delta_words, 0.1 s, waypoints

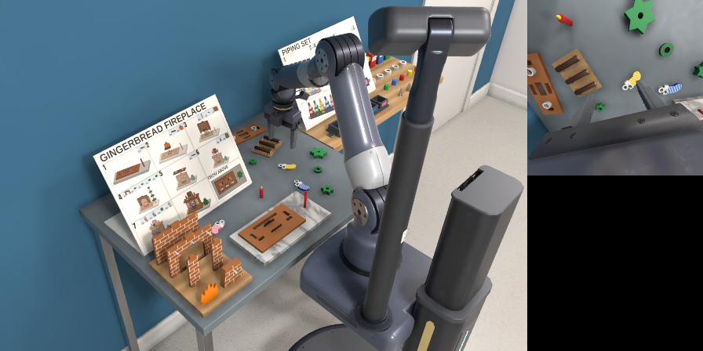R 62 974 1370, 0 100 0, 79 -1 -62, 76. Base. Camera 1060, 0 63 77, 100 0 0

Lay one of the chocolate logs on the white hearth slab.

R left 53 down 19 away 30 ccw 9
